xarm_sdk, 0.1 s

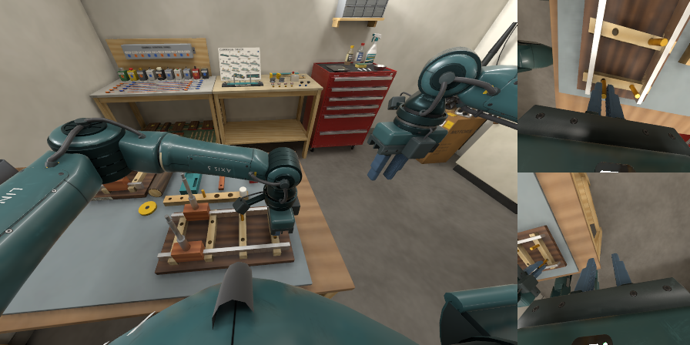R 378 -322 237, 0 0 -100, -2 -100 0, 30. L 342 -76 97, 0 0 -100, 100 -2 0, 9. Base. Camera 112 -8 511, 73 -7 -67, -10 -100 0
right.set_servo_cartesian([377.7, -322.4, 237.2, -179.8, 0.2, -1.0])
right.set_gripper_position(228)
left.set_servo_cartesian([342.1, -75.7, 97.0, 179.9, 0.2, 89.0])
left.set_gripper_position(67)
base.move(0.0, 0.0, 0.0)

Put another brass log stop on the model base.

left.set_servo_cartesian([342.2, -75.7, 92.0, 179.9, 0.2, 88.9])
left.set_gripper_position(0)
base.move(0.0, -0.2, 0.0)
